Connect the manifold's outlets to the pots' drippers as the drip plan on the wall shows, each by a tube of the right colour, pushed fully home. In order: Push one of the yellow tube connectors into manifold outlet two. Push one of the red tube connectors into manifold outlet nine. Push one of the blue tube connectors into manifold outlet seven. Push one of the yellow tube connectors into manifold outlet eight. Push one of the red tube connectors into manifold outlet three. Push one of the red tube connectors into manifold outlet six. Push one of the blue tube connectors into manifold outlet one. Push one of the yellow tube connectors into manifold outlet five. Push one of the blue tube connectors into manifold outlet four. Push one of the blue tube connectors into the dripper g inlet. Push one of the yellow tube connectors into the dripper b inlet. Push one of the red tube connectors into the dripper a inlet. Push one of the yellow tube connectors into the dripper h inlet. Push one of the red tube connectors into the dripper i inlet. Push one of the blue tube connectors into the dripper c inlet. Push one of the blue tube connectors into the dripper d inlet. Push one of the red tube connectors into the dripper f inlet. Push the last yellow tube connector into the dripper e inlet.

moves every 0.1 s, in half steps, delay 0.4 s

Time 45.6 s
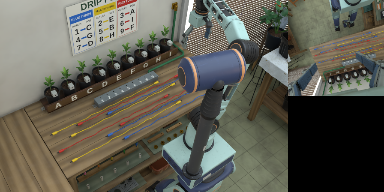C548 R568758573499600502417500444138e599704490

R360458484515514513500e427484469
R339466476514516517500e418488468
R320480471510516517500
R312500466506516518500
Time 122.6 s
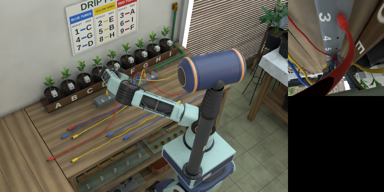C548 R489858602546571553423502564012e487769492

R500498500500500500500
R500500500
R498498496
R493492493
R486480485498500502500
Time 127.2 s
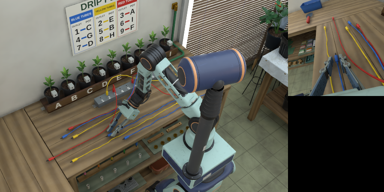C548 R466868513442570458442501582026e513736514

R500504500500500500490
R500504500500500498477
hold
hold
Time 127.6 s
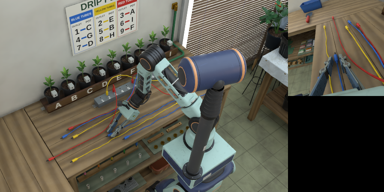C548 R466868513442570458442500582025e513736514

hold
hold
hold
R502504500
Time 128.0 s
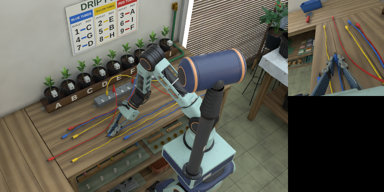C548 R465868513442570458442501582013e513736514

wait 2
R502496500
R502486500502500498500
R500464500506498495500e511464467
R502446504511496491500e521444446
R504432504519494484500
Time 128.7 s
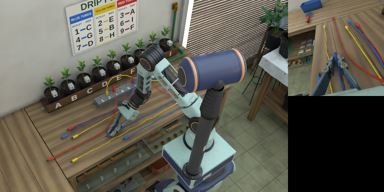C548 R466868513442570458442501582012e513736514

R507424505522494478500
R507422505526492475500
R503426512528492475500
R494438525528492475500
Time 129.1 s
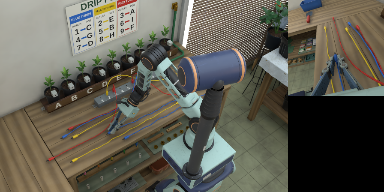C548 R466860513447575462441499581012e518725504

R484454540526492475500
R471468557528494473500
R464478568528494475500
R459484574530492475500
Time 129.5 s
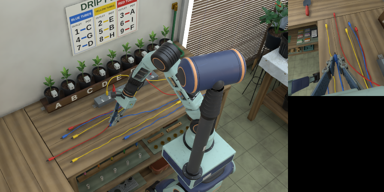C548 R467845515461588473436495577012e526714490

R461486574528492475500e435546472
R461486570528494475500
R461484570528492477500
R461484574530492477500
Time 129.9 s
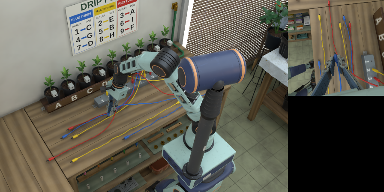C548 R461837528482598492431493572012e519717480

R461486574528492477500
R462490568528492475500
R468498561528492477500
R477514553530492477500
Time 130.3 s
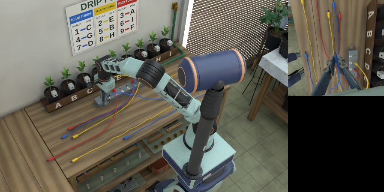C548 R453833543500599512425492566012e505728476

R486530542530492477500
R489540531528492477500
R490546525528492477500
R492546525526492477500
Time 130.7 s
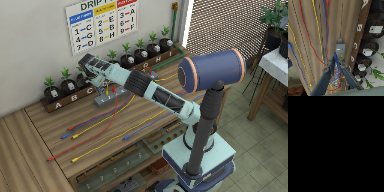C548 R446832558517593532420494560012e494744477

R494546523524492480500
R496542517519494486500
R497538510511496491500
R499530506506498495500
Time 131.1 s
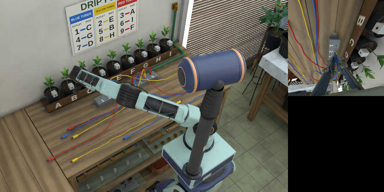C548 R444840564528583549417496555012e488757475

R500524502
R500514498
hold
R500502500
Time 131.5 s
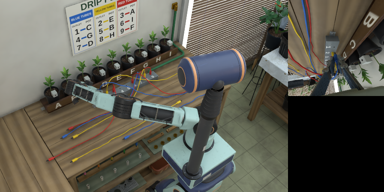C548 R443850568536571561414499551012e484773474

hold
hold
hold
hold
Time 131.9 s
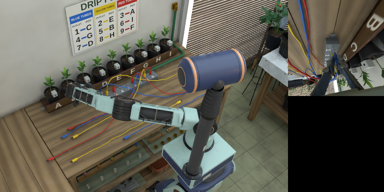C548 R443852568536570561414499551012e483774474

R500502500
R498506500
R498512500500500498500
R500518500
R500522500
R500522500
R500524498
